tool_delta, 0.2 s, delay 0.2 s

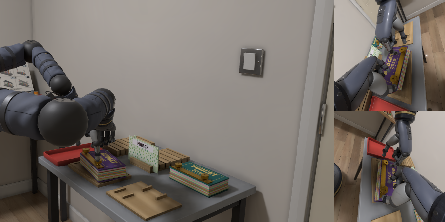R -206 381 1063, 0 100 0, -16 0 99, 25, tips 15 19 125, 15 75 126, 6 43 74, -10 40 66, -21 39 59. L -269 379 1165, -1 100 0, -97 -1 26, 25, tips 15 -19 124, 15 -74 125, 6 -44 74, -10 -40 66, -21 -39 60. Base. Camera 482, 1 21 98, 100 -4 0

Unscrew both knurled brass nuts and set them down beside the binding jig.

R500500501500500551499t500500500i500500500m500500500r500500500l500500500 L500499501500501550501t500500500i500500500m500501500r500500500l501500499
